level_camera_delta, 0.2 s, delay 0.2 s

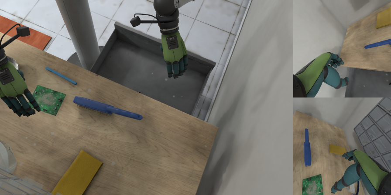R -332 748 285, 0 100 0, 50 0 -87, 96, tips 15 -12 123, 21 106 124, 4 106 125, -13 107 122, -28 104 102. L 122 785 416, 12 99 -4, -23 7 97, 49, tips 16 -19 124, 21 -81 126, 4 -84 125, -12 -83 122, -27 -85 109. Camera 1872, 5 93 35, 100 -5 0

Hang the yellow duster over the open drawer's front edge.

R497500500 L433515428497523491507t499507500i500499500m500501500r500501500l500500500
